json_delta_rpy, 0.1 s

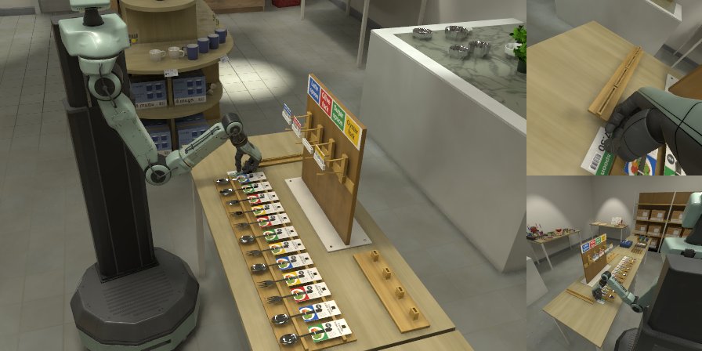R 138 491 24, -20 -24 -95, 13 95 -27, 7, tips 19 43 149, 31 69 150, 8 69 149, -13 49 79. Base. Camera 1784 -286 1201, -74 39 -55, 46 89 2

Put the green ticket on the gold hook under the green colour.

{"arm": {"position": {"x": -0.8, "y": -0.7, "z": 0.1}}}
